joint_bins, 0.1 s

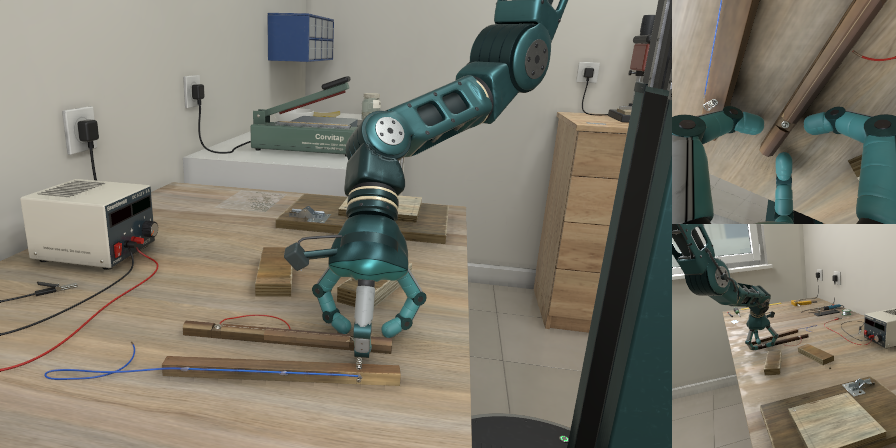R joints -49 17 58 39 -50 115, 316 362 7, 0 3 -100, 9 -100 -3, 46, tips 0 -31 137, 27 16 136, -27 16 136. Torso joints 772. Camera 232 950 349, 20 -93 -31, -98 -22 3

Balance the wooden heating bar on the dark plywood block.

128 129 123 130 131 125 79 128 128 128 128 128 128 128 128 128 128
